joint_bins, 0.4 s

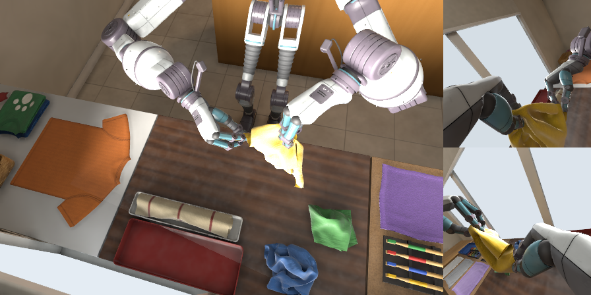R joints 84 45 -54 114 74 -45 69, 711 26 1086, -16 83 -54, 98 18 -1, 0, tips 19 51 154, 29 66 156, 6 61 155. L joints 81 38 -22 115 62 -83 10, 743 151 1188, 28 -20 -94, -75 57 -34, 0, tips 22 -43 154, 32 -62 155, 5 -62 155. Torso joints 435. Base. Camera 1101 118 1812, -42 -17 -89, -26 96 -7

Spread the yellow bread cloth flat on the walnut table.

161 125 116 137 102 80 143 0 128 128 128 128 128 128 128 128 128 123 131 130 130 129 130 126 1 128 128 128 128 128 128 128 128 128 128 128 128 128
